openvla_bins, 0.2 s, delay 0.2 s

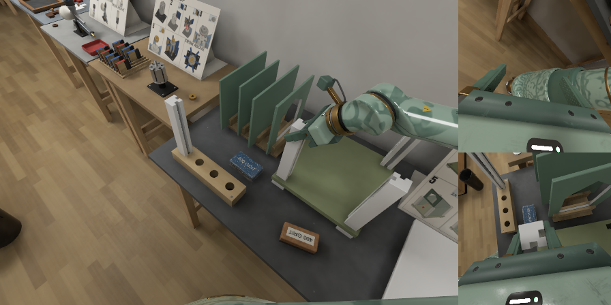R 171 -52 588, -47 12 87, 68 -58 45, 36. L -354 457 568, 55 -7 83, 83 5 -55, 110. Base. Head -2 52. Camera 1475, 0 -61 -79

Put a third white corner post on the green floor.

128 130 131 128 128 128 59 128 128 128 128 128 128 255 128 128 128 128 128
